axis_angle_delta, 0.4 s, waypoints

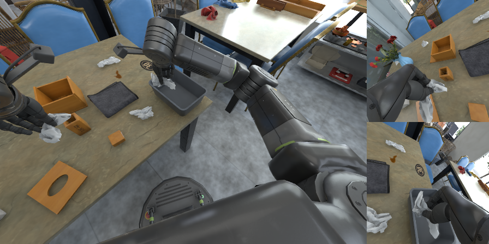R 552 -61 150, 0 0 -100, 99 -15 0, 0, tips 15 38 125, 22 50 126, 3 47 126, -12 47 122, -28 49 109. L 406 277 191, 0 0 -100, -62 -78 0, 0, tips 16 -40 125, 22 -53 126, 3 -47 125, -12 -47 122, -28 -49 109. Base. Camera 140 -23 498, 48 -17 -86, -27 -96 4

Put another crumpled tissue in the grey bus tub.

right position: 0.0 0.0 0.0; thumb: 0.5 3.7 -2.0; index: -0.3 -2.2 -1.1; middle: 0.2 -1.0 -0.6; ring: 0.0 0.1 0.0; little: 0.0 0.0 0.0
left position: 0.0 0.0 0.0; rotation: -0.89 -0.36 -0.28 0.1; gripper: 0.1; thumb: 0.4 -3.8 -2.1; index: -0.2 2.3 -1.1; middle: 0.3 1.1 -0.6; little: 0.0 0.0 0.0
base: -2.3 -5.0 -7.6
